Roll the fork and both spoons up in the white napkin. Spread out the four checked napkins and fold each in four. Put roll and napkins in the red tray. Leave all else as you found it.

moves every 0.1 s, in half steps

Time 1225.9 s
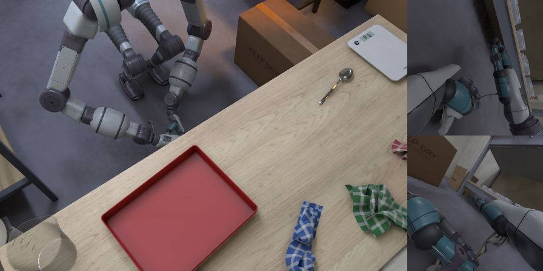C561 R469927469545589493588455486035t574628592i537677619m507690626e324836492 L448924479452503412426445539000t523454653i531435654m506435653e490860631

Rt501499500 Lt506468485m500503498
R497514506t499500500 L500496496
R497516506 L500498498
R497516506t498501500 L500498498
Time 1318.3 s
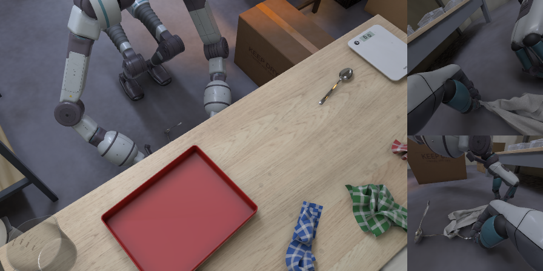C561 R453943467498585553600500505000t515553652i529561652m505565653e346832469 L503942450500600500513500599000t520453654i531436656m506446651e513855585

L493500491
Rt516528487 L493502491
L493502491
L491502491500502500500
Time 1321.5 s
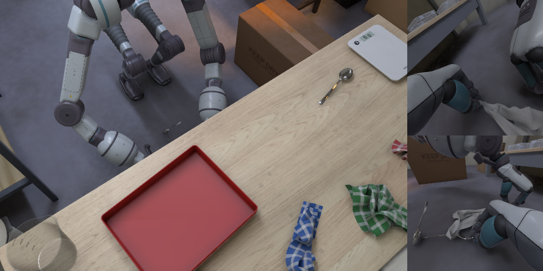C561 R453943467498585553600500505000t516553652i529561652m505565653e346832469 L495943442501600500516499599000t520453654i531436656m506446651e508855575

hold
hold
hold
hold
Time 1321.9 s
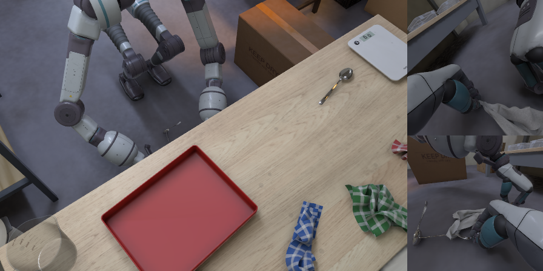C561 R453943467498585553600500505000t516553652i529561652m505565653e346832469 L495943442501600500516499599000t520453654i531436656m506446651e508855575

hold
hold
hold
hold
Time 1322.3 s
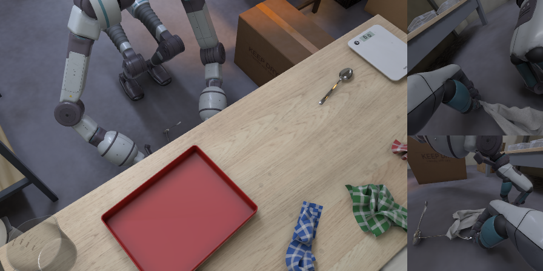C561 R453943467498585553600500505000t516553652i529561652m505565653e346832469 L495943442501600500516499599000t520453654i531436656m506446651e508855575

hold
Rt522531486i499484492
hold
Ri498482491
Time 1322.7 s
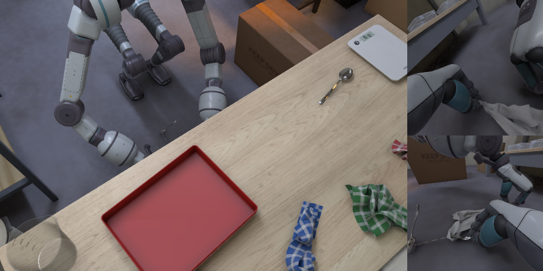C561 R453943467498585553600500505000t518555652i534560652m505565652e346832469 L495943442501600500516499599000t520453654i531436656m506446651e508855575

Rt507529486i496486493
hold
hold
Ri493489494m502490496
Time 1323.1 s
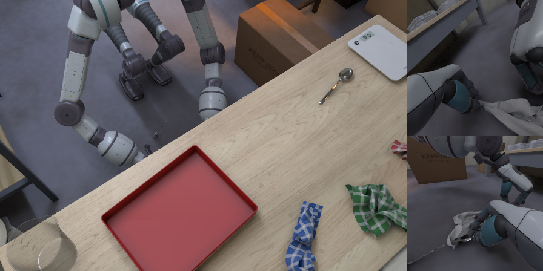C561 R454943467498585553600500505000t518559650i536558651m505567653e346832469 L495943442501600500516499599000t520453654i531436656m506446651e508855575

Rt507524488i493491495
Rt508522489i494489495
Ri497486493
Rm501487494
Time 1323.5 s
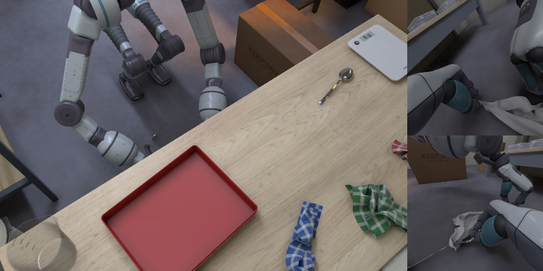C561 R453943467498585553600500505000t512559649i527560652m506570655e346832469 L495943442501600500516499599000t520453654i531436656m506446651e508855575

hold
hold
hold
hold
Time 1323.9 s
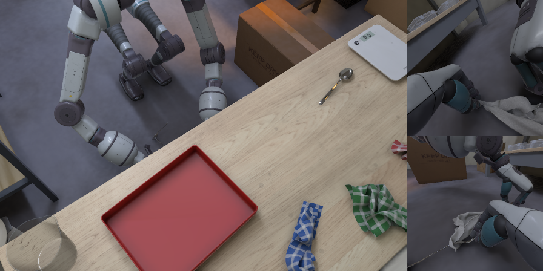C561 R453943467498585553600500505000t512559649i527560652m505570655e346832469 L495943442501600500516499599000t520453654i531436656m506446651e508855575

hold
hold
hold
hold
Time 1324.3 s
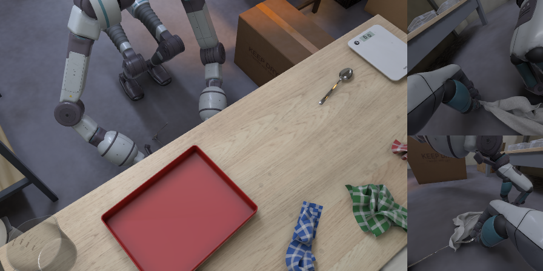C561 R453943467498585553600500505000t512559649i527560652m505570655e346832469 L495943442501600500516499599000t520453654i531436656m506446651e508855575

hold
hold
hold
hold
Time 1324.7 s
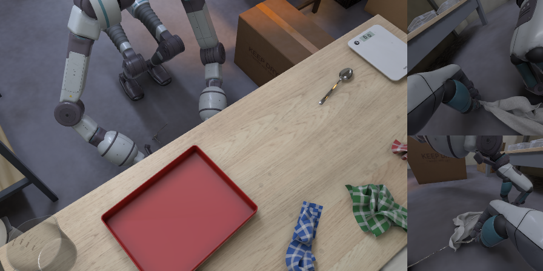C561 R453943467497585553600500505000t512559649i527560652m505570655e346832469 L495943442501600500516499599000t520453654i531436656m506446651e508855575

hold
hold
hold
hold
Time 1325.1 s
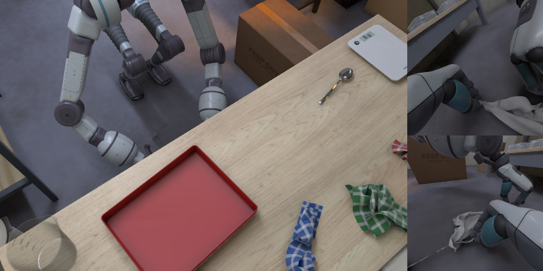C561 R453943467498585553600500505000t512559649i527560652m505570655e346832469 L495943442501600500516499599000t520453654i531436656m506446651e508855575

hold
hold
hold
hold
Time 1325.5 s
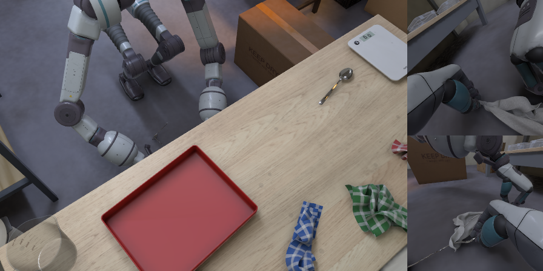C561 R453943467498585553600500505000t512559649i527560652m505570655e346832469 L495943442501600500516499599000t520453654i531436656m506446651e508855575

hold
hold
hold
hold
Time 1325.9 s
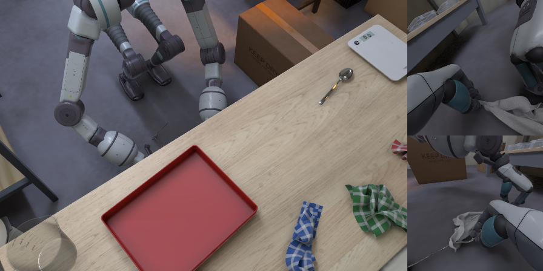C561 R453943467498585553600500505000t512559649i527560652m505570655e346832469 L495943442501600500516499599000t520453654i531436656m506446651e508855575

hold
hold
hold
hold
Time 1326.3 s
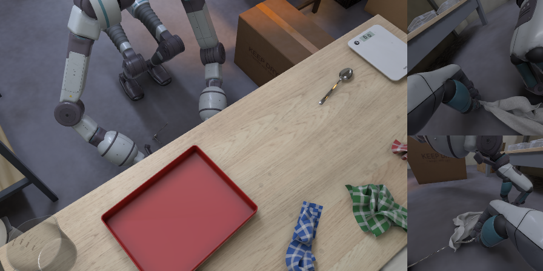C561 R453943467498585553600500505000t512559649i527560652m505570655e346832469 L495943442501600500516499599000t520453654i531436656m506446651e508855575

hold
hold
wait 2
Lt505469486i498523490m500501499
Lt503487494i498506497m500491502
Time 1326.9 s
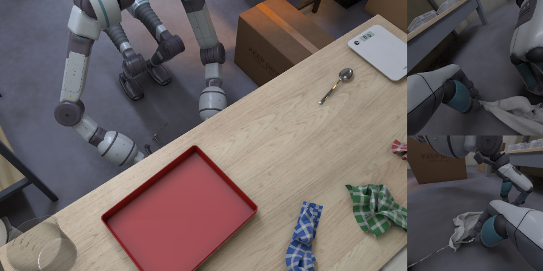C561 R453943467498585553600500505000t512559649i527560652m505570655e346832469 L495943442501600500516499599000t520453654i530435656m506446651e508855575

Lt502508499i500488500m499477505
Lt502516500i501482500m500474503
Lt502520501i501479500m500480501
Lt500511501i500489499m500490500
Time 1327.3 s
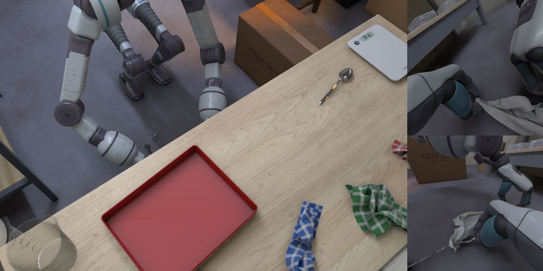C561 R453943467498585553600500505000t512559649i527560652m505570655e346832469 L495943442501600500516499599026t522466653i530418656m506420654e508855575

Lt500503500i500497499m500496500
Li500501499
L500498502i500501500
hold
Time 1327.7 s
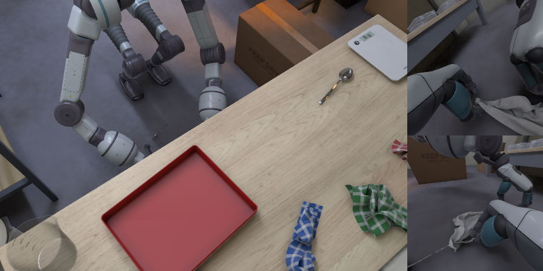C561 R453943467498585553600500505000t512559649i527560652m505570655e346832469 L495943442501600500516499599033t522469653i530415654m506416654e508855576

hold
L498500500
L498498500
hold
hold
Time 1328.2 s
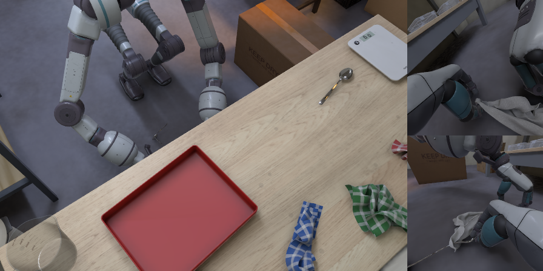C561 R453943467498585553600500505000t512559649i527560652m505570655e346832469 L495942442501600500516499599032t522469653i530416655m506416654e508855576

hold
hold
Le520492498
Le547480492
Le561472488
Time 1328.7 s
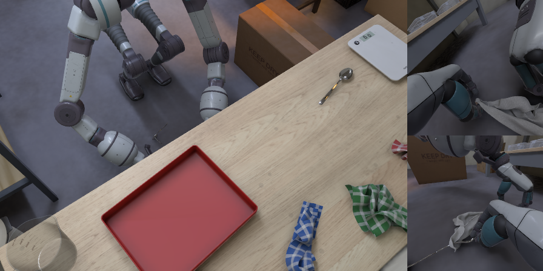C561 R453943467498585553600500505000t512559649i527560652m505570655e346832469 L495942442501600500516499599032t522469653i530416655m506416654e512853575

L500500500500500502500e562466484
Le560464480
Le559460475
Le555460473
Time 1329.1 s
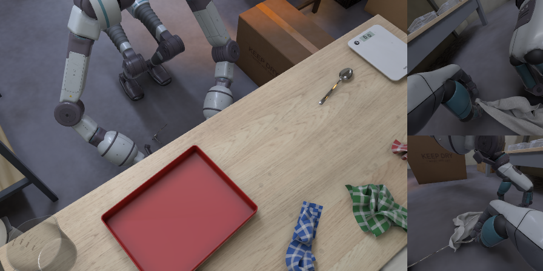C561 R453943467498585553600500505000t512559649i527560652m505570655e346832469 L495942442501600500516500599032t522469653i530416655m506416654e524846571

Le551458471
Le547458468
L500498498500500502500e545456466
Le539456466
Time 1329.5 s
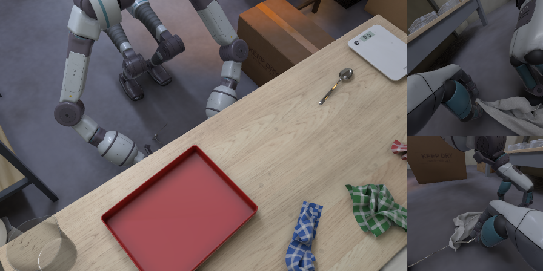C561 R453943467498585553600500505000t512559649i527560652m505570655e346832469 L495942442501600500516500599032t522469653i530416655m506416654e534837565

Le536456463
Le532454463
Le530454461
Le524454460
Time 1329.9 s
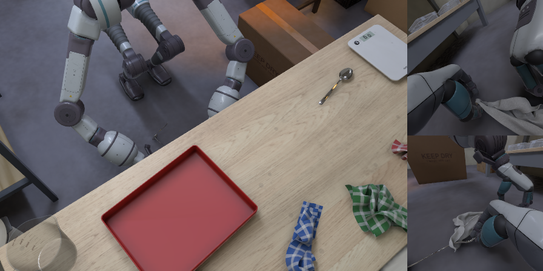C561 R453943467498585553600500505000t512559649i527560652m505570655e346832469 L495942442501600500516500599032t522469653i530416655m506416654e540828557

Le520456460
Le518456459
L500490502e519458466
L499464506500498500500e529464491
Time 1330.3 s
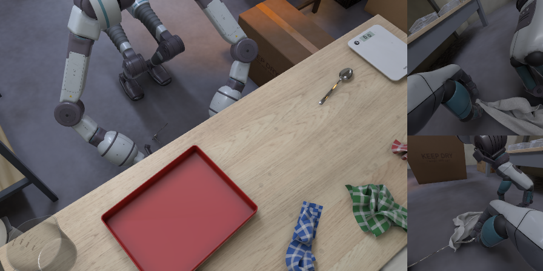C561 R453943467498585553600500505000t512559649i527560652m505570655e346832469 L495941442500600500516500599032t522469653i530416655m506416654e544820550

L499442510500494500500e535472513
L497440516502490500500
L494452522502490500500
L493470533500488500500
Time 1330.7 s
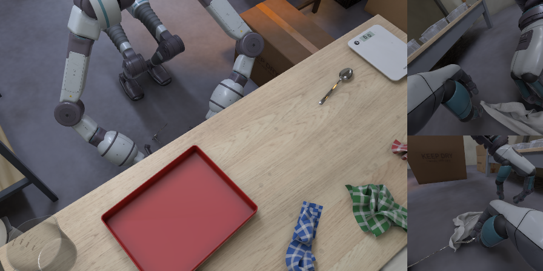C561 R453943467498585553600500505000t512559649i527560652m505570655e346832469 L494930446501600500509500600032t522469653i530416655m506416654e551816554

L490482543500486500500
L485488555500484500500e511520553
L482488563500484500500e511520555
L477490570500482500500e506524563
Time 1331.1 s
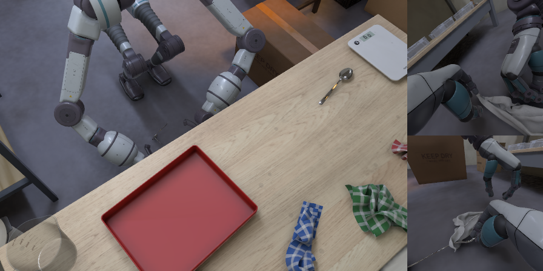C561 R453943467498585553600500505000t512559649i527560652m505570655e346832469 L491926458500600500497500600032t522469653i530416655m506416654e554820566

L475492574500482500500e502526564
L473492578500482500500e498528564
L468494579500480500500e494528562
L466498579500480500500e491528557
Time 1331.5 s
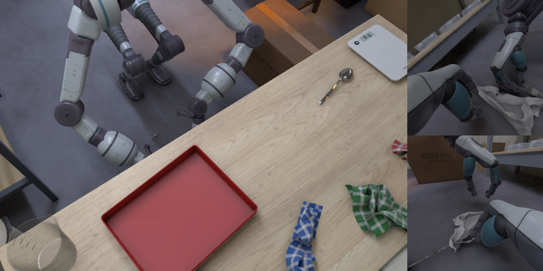C561 R453943467498585553600500505000t512559649i527560652m505570655e346832469 L485925474500600499483501598032t522469653i530416655m506416654e554825579

L465498575502480500500
L465500571502482498500
L462500563500482498500e478528540
L459502554500482500500e475528530
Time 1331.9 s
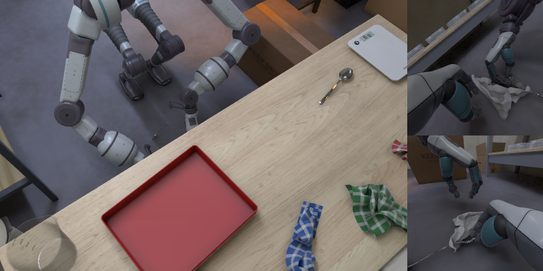C561 R453943467498585553600500505000t512559649i527560652m505570655e346832469 L478924488500600499469501595032t522469653i530416655m506416654e551831590

L455504548502484500500e470530523
L448504543502484498500e462536517
L440504539500484498500e455538510
L433504532500484500500e449542505
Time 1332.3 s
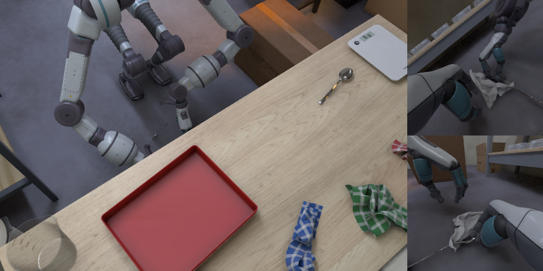C561 R453943467498585553600500505000t512559649i527560652m505570655e346832469 L469924496500600500459500591032t522469653i530416655m506416654e543838594

L429504527500484500500e444542501
L426504523500484498500e436544496
L426506521500484498500e432544494
L426508517500484498500e430542493
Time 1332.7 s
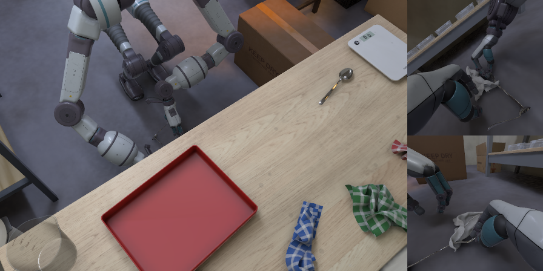C561 R453943467498585553600500505000t512559649i527560652m505570655e346832469 L452926502500600500447500585032t522469653i530416655m506416654e531847594

L428508513500482500500e429538491
L431508510500482500500e427536489
L431510504500484500500e425534487
L428520499502482498500e415534484
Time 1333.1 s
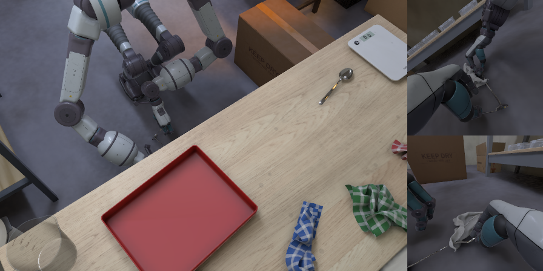C561 R453943467498585553600500505000t512559649i527560652m505570655e346832469 L439927504500600500438500579032t522469653i530416655m506416654e516855593

L428526493500480498500e409532481
L434528492500482500500e415526488
L451522491500488500500e428522501
L474512496500494500500
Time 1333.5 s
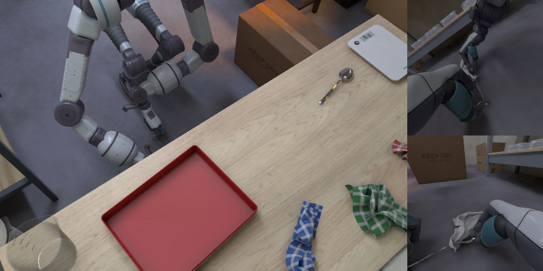C561 R454943467498585553600500505000t512559649i527560652m505570655e346832469 L425933502500600500429500570032t522469653i530416655m506416654e498860590

hold
L500500500
hold
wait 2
L500506496500502500500
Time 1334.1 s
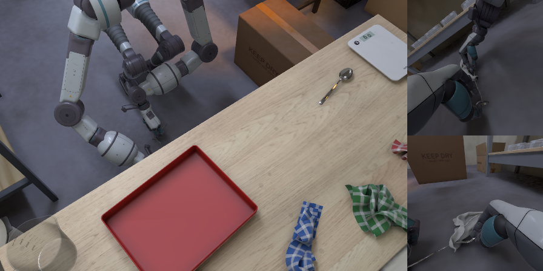C561 R453943467498585553600500505000t512559649i527560652m505570655e346832469 L425933502500600500428500570032t522469653i530416655m506416654e497861591

L499512492500506500500t500497500i500502500m500501500
L499518488500508500500t500499500i500501500
L499520488500510500500t500498500i500502500
L499516490500508500500t499500500i500499500
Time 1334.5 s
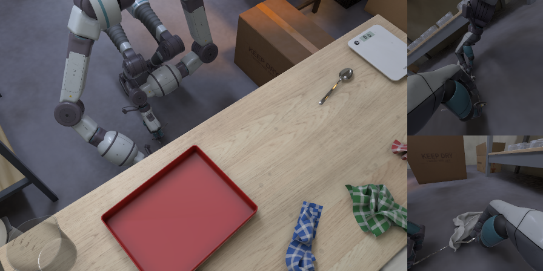C561 R453943467498585553600500505000t512559649i527560652m505570655e346832469 L425936500500600500432500574030t522467653i530417655m506417654e497861589

L499512492500506500500i500499500
L499508494500504500500t500501500
hold
Li500501500
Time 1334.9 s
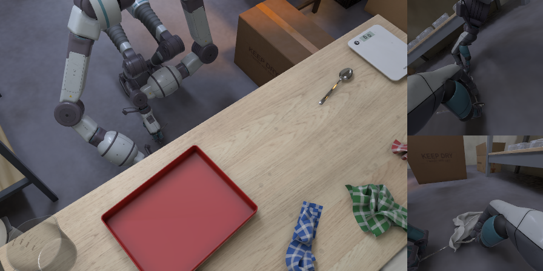C561 R453943467498585553600500505000t512559649i527560652m505570655e346832469 L424938499501600500435500576030t521467653i530416655m506417654e497861588

hold
hold
L500502500
L500506500
L500508500
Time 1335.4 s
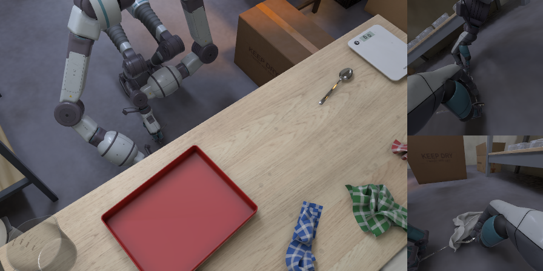C561 R453943467498585553600500505000t512559649i527560652m505570655e346832469 L424939499500600500435500576030t521468653i530417655m506417654e497861588

L502510500
L502512500
L502514500
L500512500e503498494
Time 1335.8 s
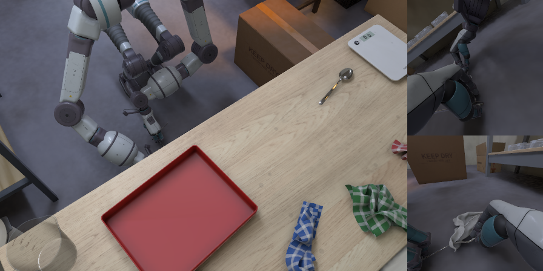C561 R453943467498585553600500505000t512559649i527560652m505570655e346832469 L425941499501600500435500576030t521468653i530417655m506417654e496861589

L500512500
L500512498
L500512500
L502510500
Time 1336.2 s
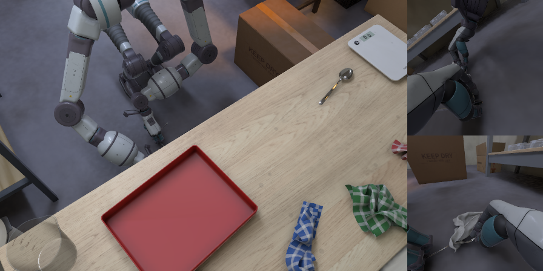C561 R453943467498585553600500505000t512559649i527560652m505570655e346832469 L425944499501600500435500576030t521468653i530417655m506417654e496861588

L502508500
L502506500
L500504500
hold
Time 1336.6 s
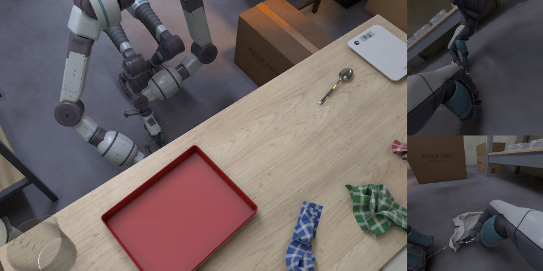C561 R453943467497585553600500505000t512559649i527560652m505570655e346832469 L425945499501600500435500576030t521468653i530417655m505417654e496861588

hold
Lt500498500i500502500m500501500
Lt500495500i500505500m500504500
Li500505500
Lt500496500i500505500m500505500
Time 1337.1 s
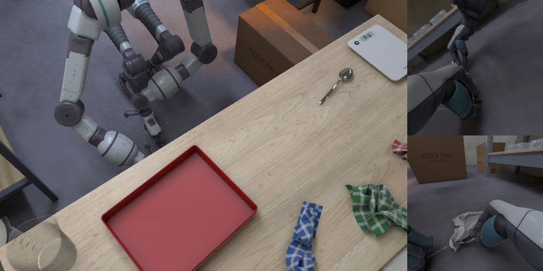C561 R453943467497585553600500505000t512559649i527560652m505570655e346832469 L425945499501600500435500576023t521464653i530421655m505420654e496861588

Lt500496500i500505500m500505500
Li500505500m501505500
Lt500496500i500506500m501505500
Lt500496500i500506500m500505500
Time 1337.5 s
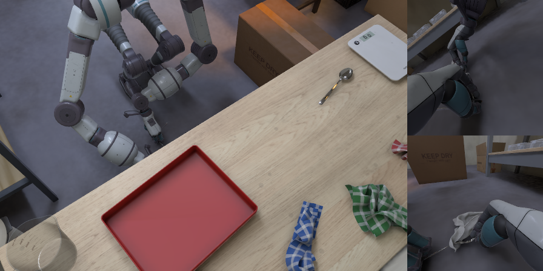C561 R453943467497585553600500505000t512559649i527559652m505570655e346832469 L425945498501600500435500576013t522460653i530426655m506425655e496861588

Lt500496500i500507500m500505500
Lt500496500i500507499m500505500
Lt500501500i500506499m500505500
Li500502500m500505500
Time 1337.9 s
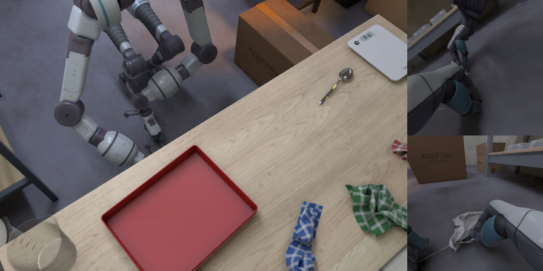C561 R453943467497585553600500505000t512559649i527560652m505570655e346832469 L425945499500600500435500576005t522457653i530433655m506430655e496861588

Lt500492498i499506498m500502499
Lt502479493i499513494m501504496
Lt503469487i499521490m501508494
Lt502470487i499521490m501509495
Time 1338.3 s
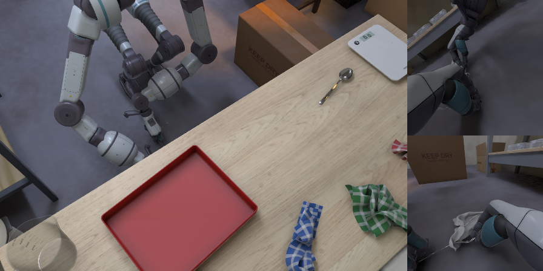C561 R453943467498585553600500505000t512559649i527560652m505570655e346832469 L425945499501600500434500576000t523453652i529435654m506434653e496861588

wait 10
Lt501472488m500507497
hold
hold
hold
hold
